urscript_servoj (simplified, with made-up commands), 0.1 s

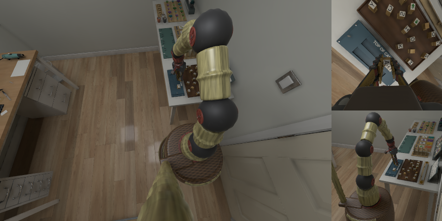R joints 5 19 31 92 -16 40 54, 589 -93 90, -2 -18 -98, -72 -68 14, 21. Torso joints 203. Base. Camera 33 177 869, 36 -9 -93, -25 -97 0
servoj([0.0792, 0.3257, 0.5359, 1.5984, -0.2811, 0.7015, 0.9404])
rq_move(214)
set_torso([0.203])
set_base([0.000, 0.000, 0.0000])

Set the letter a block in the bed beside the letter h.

servoj([0.0468, 0.3272, 0.5308, 1.6155, -0.3167, 0.6995, 0.6793])
rq_move(233)
set_base([0.000, 0.000, 0.0002])
